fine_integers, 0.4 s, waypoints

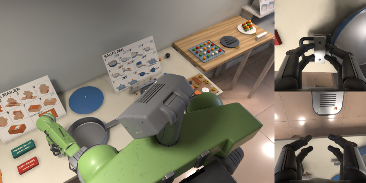R 329 -116 958, 0 0 -100, 0 100 0, 43, tips 18 -30 146, 18 30 147, -18 30 147, -18 -30 147. L 539 356 887, -3 2 -100, 3 -100 -2, 25, tips 18 19 146, 18 -22 146, -18 -22 146, -18 20 146. Base. Camera -183 193 2041, 57 -29 -77, -48 -87 -3
32878,-11557,95819,-4,-31398,-6,4327,1842,-2975,14636,1842,2953,14671,-1842,2952,14671,-1842,-2953,14671,53948,35601,88704,-31242,-405,424,2516,1843,1892,14568,1842,-2224,14575,-1842,-2169,14572,-1842,1965,14561,0,0,0

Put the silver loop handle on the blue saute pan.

32874,-11557,95816,-3,-31398,-18,4405,1842,-2951,14657,1842,2941,14670,-1842,2941,14670,-1842,-2941,14670,54054,35652,88712,-31230,-418,399,2817,1840,2032,14585,1842,-2336,14586,-1842,-2289,14587,-1842,2075,14564,5,9,3
